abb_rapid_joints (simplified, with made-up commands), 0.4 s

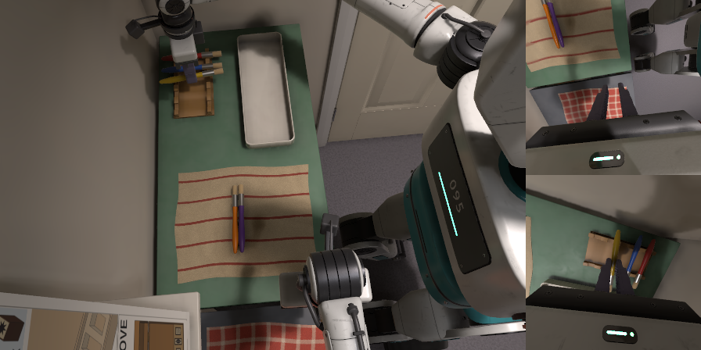R joints 87 53 -82 66 83 -93 6, 559 -444 850, 5 -5 -100, 12 -99 5, 11. L joints 99 34 -87 122 100 -93 -4, 346 99 892, 0 0 -100, -100 4 0, 24. Torso joints 266. Base. Camera 423 176 1674, -1 -39 -92, -99 10 -3
T_ROB_R: MoveAbsJ [87.2,53.4,-81.6,66.5,82.9,-92.9,5.5], v10, fine, tool0;
T_ROB_R: g_MoveTo 11.2;
T_ROB_L: MoveAbsJ [98.9,33.9,-87.3,121.6,100.1,-92.6,-4.2], v10, fine, tool0;
T_ROB_L: g_MoveTo 23.8;
Set_torso [265.8];
Set_base [0.0,0.0,0.0];

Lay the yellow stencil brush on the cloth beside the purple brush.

T_ROB_R: MoveAbsJ [86.3,57.2,-82.1,89.8,78.6,-91.0,8.1], v300, fine, tool0;
T_ROB_R: g_MoveTo 8.4;
T_ROB_L: MoveAbsJ [99.0,34.0,-87.2,121.6,100.2,-92.7,-4.2], v10, fine, tool0;
Set_torso [264.9];
Set_base [-0.2,0.0,0.0];
